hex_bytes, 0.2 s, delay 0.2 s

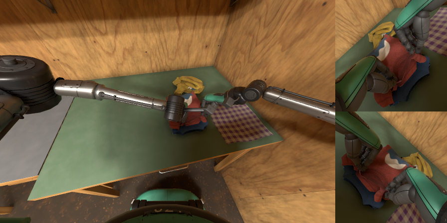R 178 420 340, -13 99 -9, -58 0 81, 1, tips 16 38 126, 21 53 126, 5 54 127, -13 47 122, -28 50 109. L 75 429 307, 14 99 -3, -13 -1 -99, 0, tips 14 -42 124, 22 -47 125, 2 -49 126, -13 -47 122, -27 -49 109. Base. Head 0 43. Camera 1292, 0 77 64, 100 0 0

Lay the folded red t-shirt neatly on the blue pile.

8087FA7E3800800800FFF8008008008008008008008008008008008008008008007FD8057E8800800800FFF800800800800800800800800800800800800800800800800800800800800
